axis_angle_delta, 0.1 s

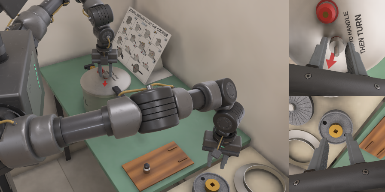R 680 -220 198, 0 0 -100, -91 41 0, 32. L 382 368 186, 0 0 -100, 99 -15 0, 33. Base. Camera 291 -803 988, 18 76 -62, 98 -20 3

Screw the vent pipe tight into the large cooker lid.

right position: 0.0 0.0 0.0
left position: 0.0 -0.1 0.0; rotation: 0.00 0.00 1.00 29.0
base: 0.0 0.0 0.0
